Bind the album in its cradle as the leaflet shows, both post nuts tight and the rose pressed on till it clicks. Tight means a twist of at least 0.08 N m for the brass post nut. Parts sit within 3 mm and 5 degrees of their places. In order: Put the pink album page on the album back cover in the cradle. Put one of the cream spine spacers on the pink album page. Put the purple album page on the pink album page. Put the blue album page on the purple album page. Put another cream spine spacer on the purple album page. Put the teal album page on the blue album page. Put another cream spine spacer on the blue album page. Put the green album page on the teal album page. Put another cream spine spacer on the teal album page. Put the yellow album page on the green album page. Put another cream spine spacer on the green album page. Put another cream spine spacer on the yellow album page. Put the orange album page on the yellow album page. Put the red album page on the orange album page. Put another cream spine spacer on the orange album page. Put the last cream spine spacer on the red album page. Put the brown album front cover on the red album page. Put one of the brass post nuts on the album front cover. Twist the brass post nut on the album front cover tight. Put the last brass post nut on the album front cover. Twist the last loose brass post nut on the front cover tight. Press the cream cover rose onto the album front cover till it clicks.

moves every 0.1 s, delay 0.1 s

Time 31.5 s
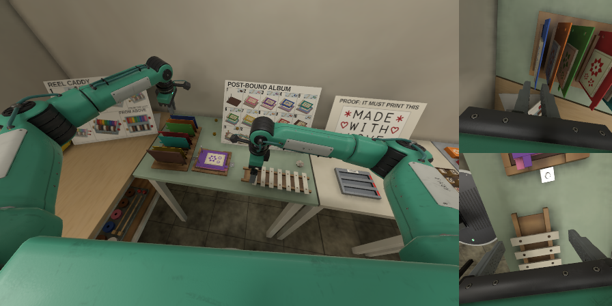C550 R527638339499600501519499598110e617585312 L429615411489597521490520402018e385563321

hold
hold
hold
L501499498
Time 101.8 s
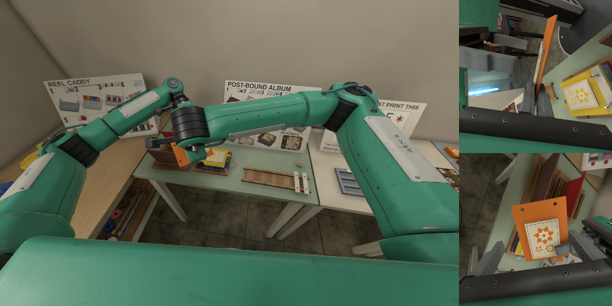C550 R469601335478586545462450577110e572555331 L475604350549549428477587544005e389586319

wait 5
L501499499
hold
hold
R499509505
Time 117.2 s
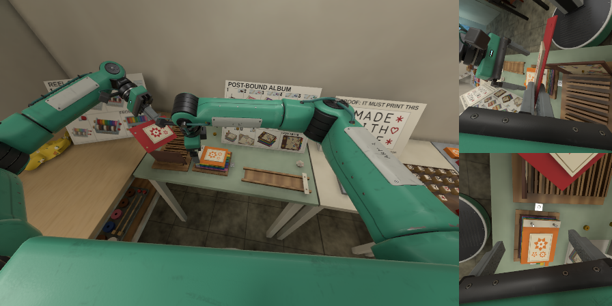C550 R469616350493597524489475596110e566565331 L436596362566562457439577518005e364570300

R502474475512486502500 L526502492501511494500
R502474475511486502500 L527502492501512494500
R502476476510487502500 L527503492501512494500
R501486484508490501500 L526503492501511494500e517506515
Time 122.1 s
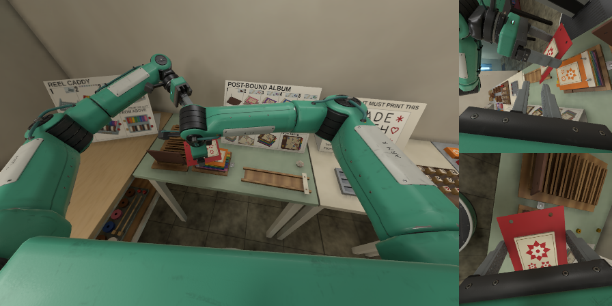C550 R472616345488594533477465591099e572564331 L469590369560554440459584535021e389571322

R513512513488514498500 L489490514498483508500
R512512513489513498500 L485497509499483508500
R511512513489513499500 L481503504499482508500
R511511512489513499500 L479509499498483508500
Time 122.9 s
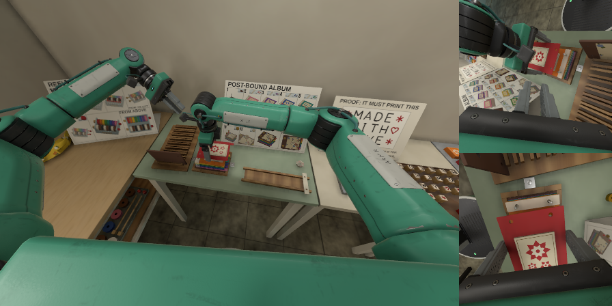C550 R482627357500600502514498599099e572572330 L454591376568567470431572502017e373567311

L499500498500499501500
hold
hold
R493501501 L498499498500495502500
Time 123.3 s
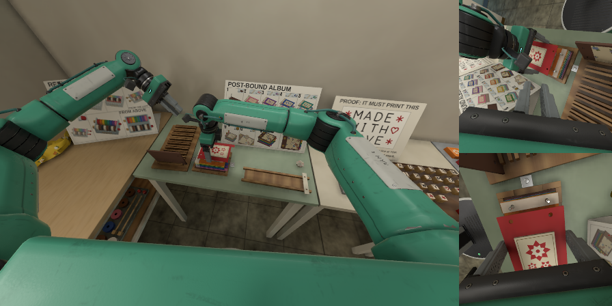C550 R482629357500600500517500599099e572574330 L452592375568568472429571498017e371567309

R486502503 L495500498499490504500
R489503501 L492501497498487506500e488492488
R496503500 L491501496498484508500
R501503499500500500500 L491501496498483508500
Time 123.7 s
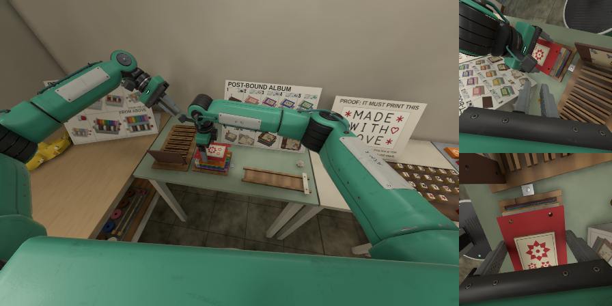C550 R478630358500600500517500599099e567574330 L450593375568570479427568490017e367565305

R502505499 L491502496498483508500
R501509499 L489502496498483508500
R501511499 L489501496499483508500
R501509499 L489501496499483508500
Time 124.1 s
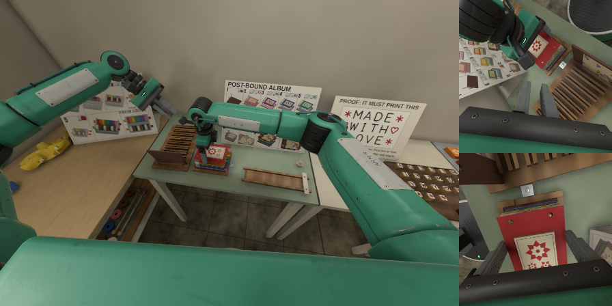C550 R478633358500600500517500599099e567575330 L446594374562578493425558468017e361562299

R501505499500500500514 L489501495498483508500
L490501495498483508500
R502497499 L489502495498483508500
R506488498 L489502496498483508500
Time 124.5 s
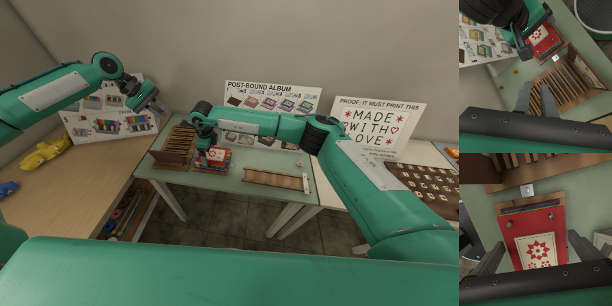C550 R478636358500600500517500599109e567577329 L440595372553585506430548447017e358559293

R513480495 L489500496498483508500
R529485490 L489501495498483508500
R544495486 L488501494498483508500e498493496
R550500485 L489500495498483508500e498493497
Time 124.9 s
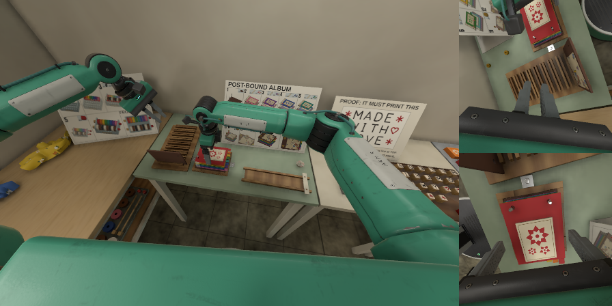C550 R482631357500600500517500599110e574574330 L435596371539591515441538429017e356557290

R550502485 L489501494498483508500e499493498
R550503485 L489503493498483508500e500496500
R550502484 L490504491498483508500
R550502484500501500500 L496510483498483508500
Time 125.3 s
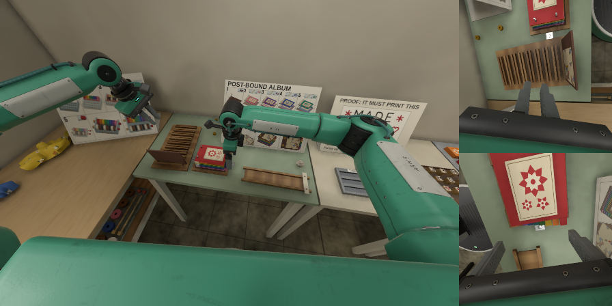C550 R503631351500600500517500599110e596575325 L429596368523595521458529414017e354553289

R550503484 L502517474498483508500
R550502484 L509523467498483508500
R550502485 L512528463498485508500
R550502485 L510526468499490505500
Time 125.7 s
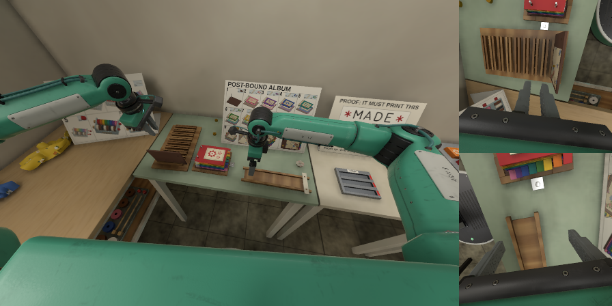C550 R528633344500600501518499598110e617575315 L429604358504598521482522404017e354555289

R550502485 L505519478499494502500
R550502484 L501510488
R550502484
R549502485
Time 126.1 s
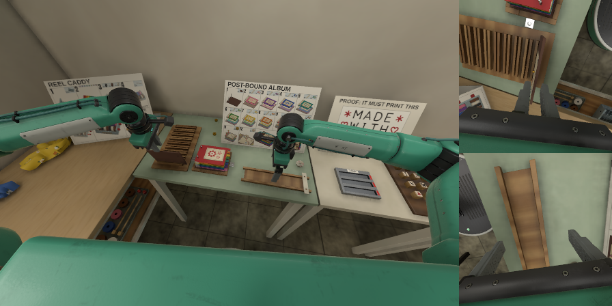C550 R550634338500600501518500598110e635574301 L431613348497598520491520402017e354557289

R549503485500501499500e531491461
R549505485
R546507485
R535509488
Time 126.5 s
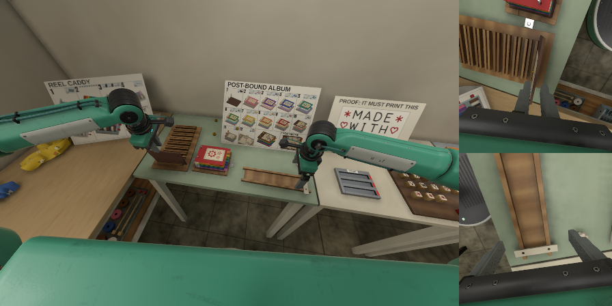C550 R571636332500600501518499598110e650571283 L431614348497598520491519402017e354557289

R524508492
R512505496 L500500500
hold
hold
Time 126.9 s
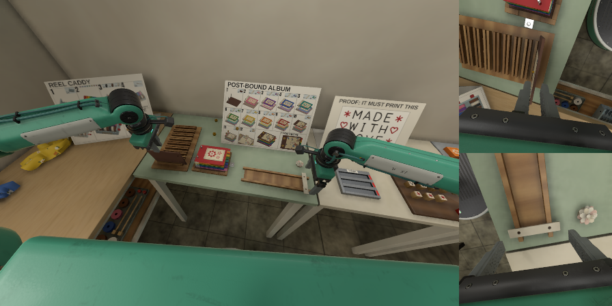C550 R583639329500600501518499598110e656570272 L431614349497598520491519402017e354557289

hold
hold
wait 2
L499499499
hold
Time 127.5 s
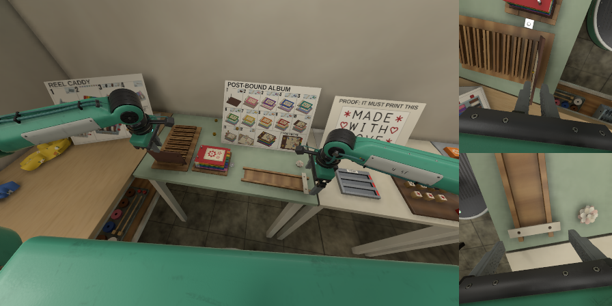C550 R583640329500600500518499598110e656570272 L431614349497598520491519402017e354557289

hold
hold
R496508500 L500508501
R493516501499500501500 L501516502
R494516500 L501521503
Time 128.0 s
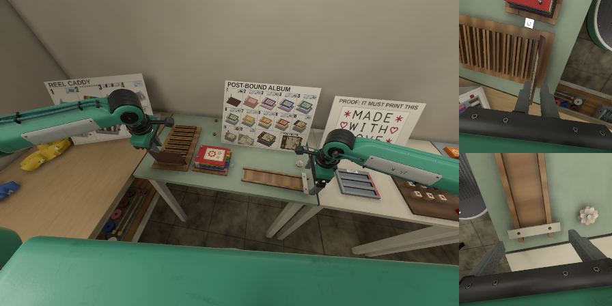C550 R582641329500600501519499598110e655571273 L431615349497598520491520402017e354558289

R498512500 L500521504e502504504
R500507499 L500518503
L500514502
L501507502498500501500
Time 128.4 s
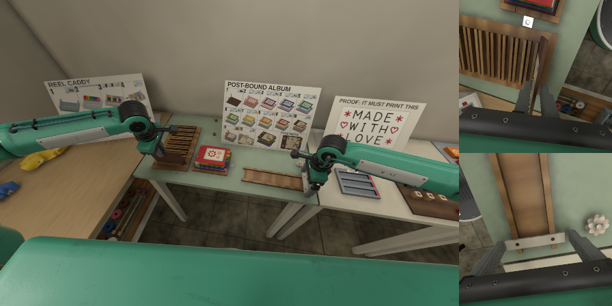C550 R580647329500600499519501598110e654573274 L431624351497598520491519402017e355560291

L500501503495500501500
hold
hold
L500498499
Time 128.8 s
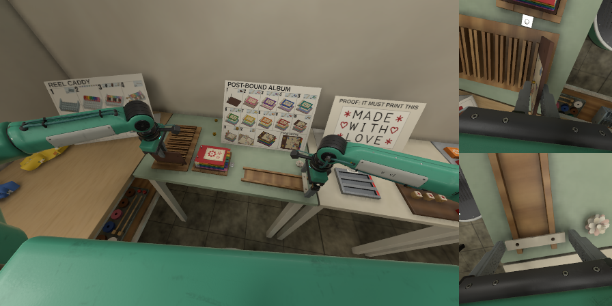C550 R580647329500600499519501598110e654573274 L431626352496599515491515402017e357561293

R499499498500500500484 L500498499500500500483
hold
hold
hold
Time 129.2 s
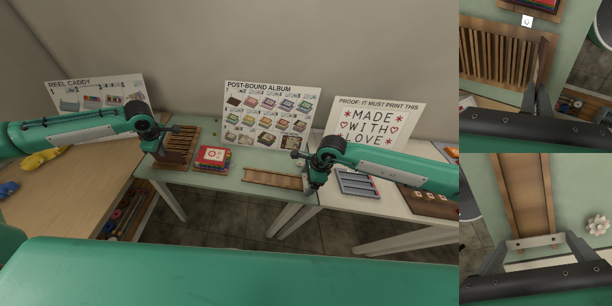C550 R580647329500600499519501598100e654573274 L432626352496599515491515402004e357561293

R499492500 L500493498
R497479501 L500480497
R485474503 L500470498500502499500
R467479508e483498532 L500467500501506497500
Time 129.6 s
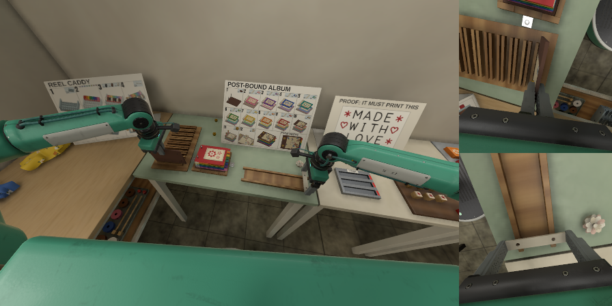C550 R580643329499600499518501598100e654572274 L432622351496599515491515402004e356559293

R454486513e473502545 L500475502501510495500
R449490515e468505547 L500488502501513493500
R448493515e465506545 L500497501502515493500
R448493514e462505543 L501499500502516492500
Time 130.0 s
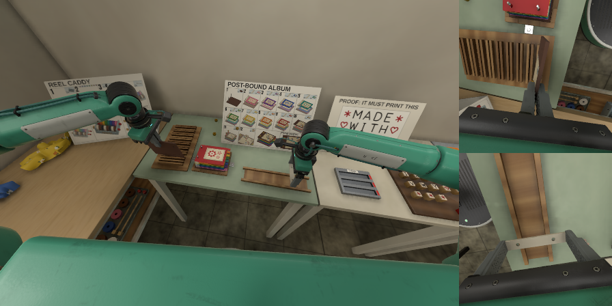C550 R565636334500600499518501598100e644573291 L432612352503599516480516403004e354557289

R448493514e460505540 L501498499502516492500
R449494514501499500500e458503537 L500498499502516492500
R449494514 L501498499502516492500
R449493514 L501498499502516492500
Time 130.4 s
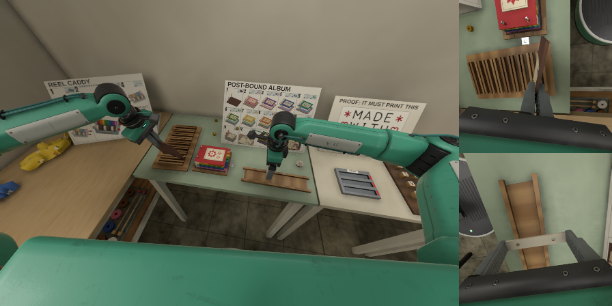C550 R542633340500600499518501598100e626574309 L432612352519597516460523411004e351558283

R449493514 L501498500502516492500
R450493514 L501498500501516492500
R450493514 L501498499501516492500
R450494513500499501500 L501497498502516492500
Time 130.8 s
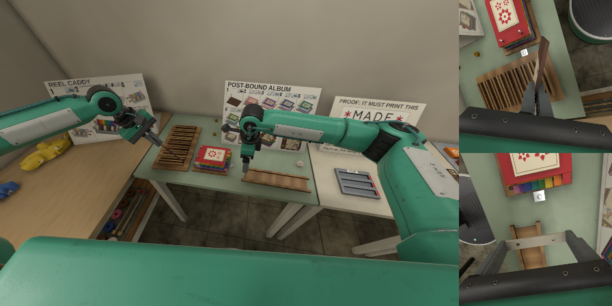C550 R516631347501600499518501598100e606575321 L432612353536593511441532426004e349560279

R450494513 L501497498502516492500
R450493514 L501497498502516492500
R450494514 L501497498502516492500
R450496514 L501498498502516492500e503501506
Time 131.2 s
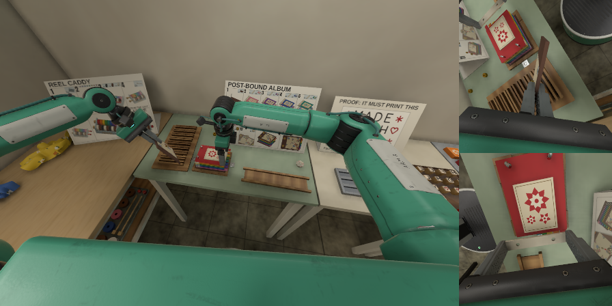C550 R496629352500600499517501599100e583574329 L432611352548588504430541441004e349561277

R457499512 L501497498501514493500
R468502509 L500497499501511495500
R481503505 L501498499501507497500
hold
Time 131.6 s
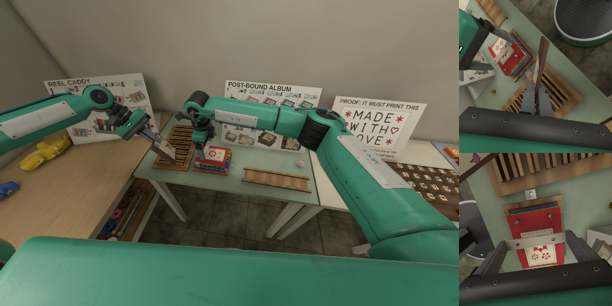C550 R474628359500600499517501599100e564573330 L432610352558581494424551460004e350562278

hold
hold
hold
R492501501500499499500 L499498499500503499500
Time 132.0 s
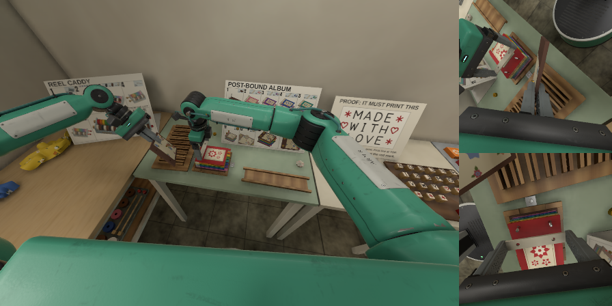C550 R472628359500600499517501599100e561573330 L433610352558581492423552462004e349562279

R484503503 L498497499501507497500
R488503502 L496497499501509496500
R497503500 L496497498501510495500
R502504499 L497496499501511494500
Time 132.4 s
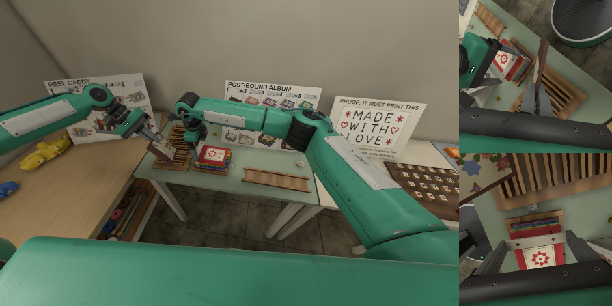C550 R468630360501600499516501599100e556573330 L432610352560579489422554468004e350563279

R502505499 L496496499501511494500
R501508499 L495496499501512495500
R500509499 L495496499501512495500
R501507499 L495496499501512494500
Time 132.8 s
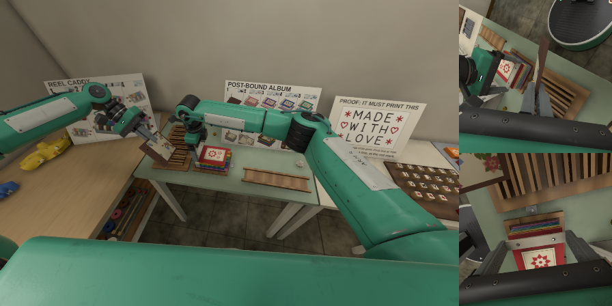C550 R468633360501600499516501599100e556574330 L429609352564573478423562484004e351564281

R501504499500500500514 L495496498501512494500
R501502499 L498496498501512494500
R501498499 L500496499501512494500
R501488499502498500500 L502496499501512495500
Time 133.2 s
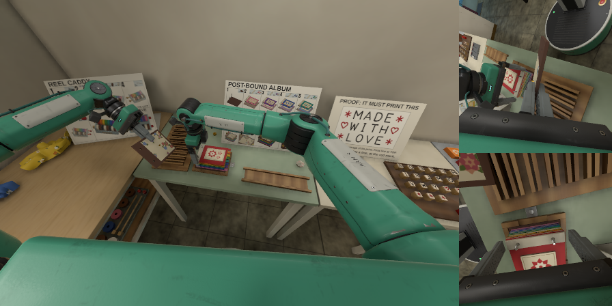C550 R468635360501600499516501599110e556576329 L427607352566568467428569498004e353566285

R501478498504496501500 L506495498501512495500e509501515
R502475495506492501500 L509495498501512494500
R504475492509489502500 L513495499501512494500
R505477488510487502500 L517496499501512494500
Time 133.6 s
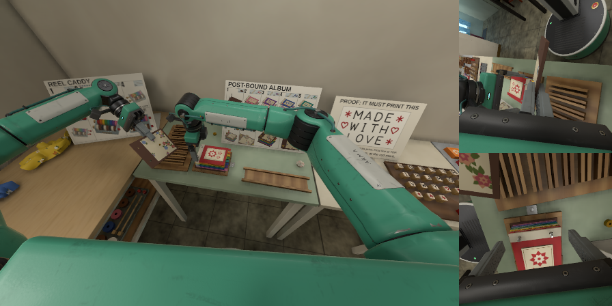C550 R468629360500600503511497599110e558571330 L428606352565563458434575511004e356567290

R506477483510487502460 L521495498502512494500
R507477481511487502460 L523495498502512494500
R507477480511487502460 L525495498501512494500
R507478480510487502460 L526495499501512494500
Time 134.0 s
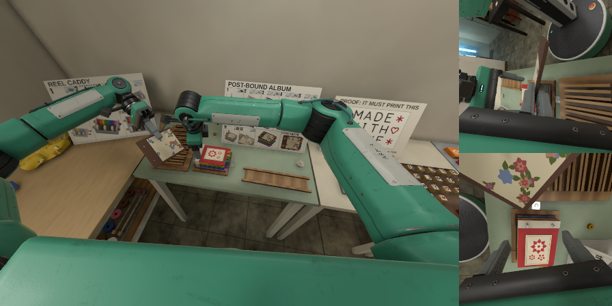C550 R470618353494598520490479597078e567565331 L437604352561558446446581525004e362569298

R506478481510487502460 L527495499501512494500e520504521
R506477481510487502469 L528495499501511495500e521503521
R506477480510487502500 L528495498501511495500e522503521
R506478480510487502500 L529497496501511494500e523504521
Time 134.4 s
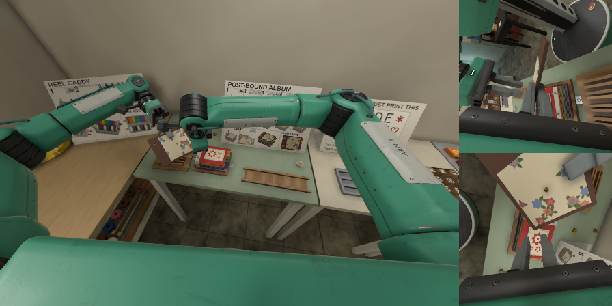C550 R473609345485593534472463589016e574559331 L448603352555553436459584535004e370571307

R505479482509488502500 L531500495501510495500
R503489489507491501500 L530502494501508496500
R501498495504494500500 L527504492501506497500
R500502498502497500500 L522505492501504498500
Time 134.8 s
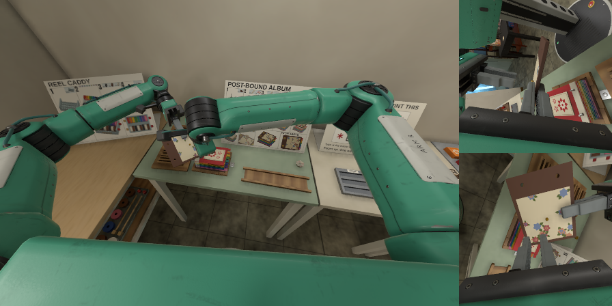C550 R474601338476587543459451577016e579554330 L461603350549550429472586542004e379573315

R500501499 L517505492
L510503494
hold
hold
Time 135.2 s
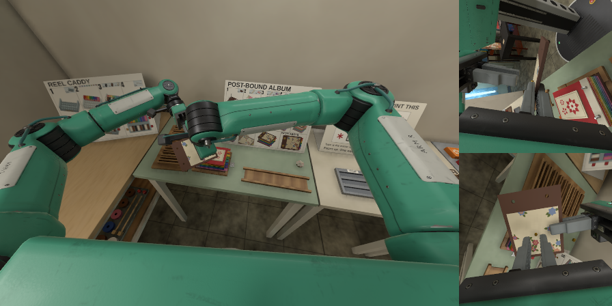C550 R474601338475586543456450575016e580554330 L468605348547550427475587543004e382576317

hold
R499508503500501501500
R496516507499502501500
R496516507
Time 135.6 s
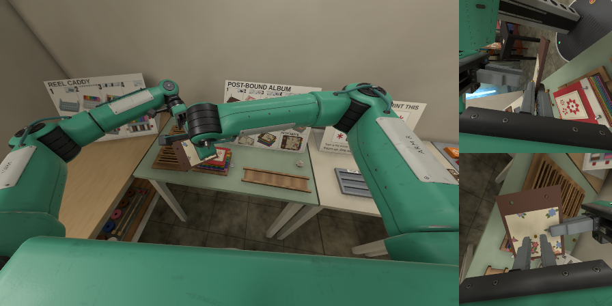C550 R474604339475586543458450575016e580556330 L468605348547550427475587543004e382576317

R497511504
R499505502
hold
R501499498
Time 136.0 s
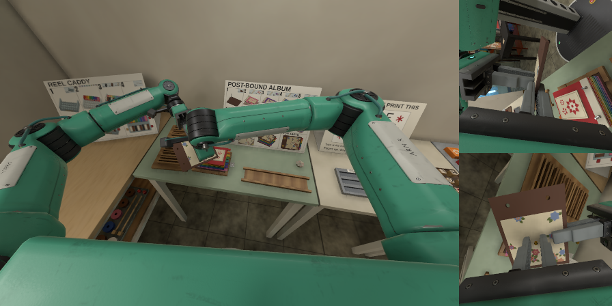C550 R472608341475587543458450576016e578559330 L468605348547550427475587543004e382576317

R501499498500500500484
hold
hold
hold
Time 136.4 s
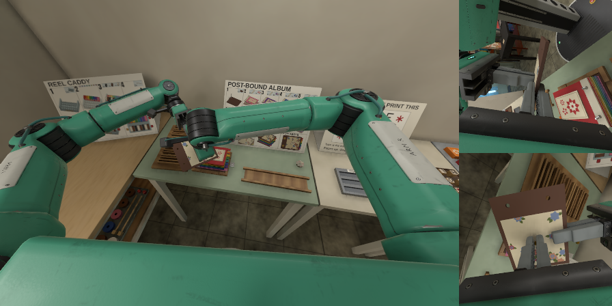C550 R472608341475587543458450576005e578559330 L468605348547550427475587543004e382576317

L501499499500500500517
hold
R501499499
hold
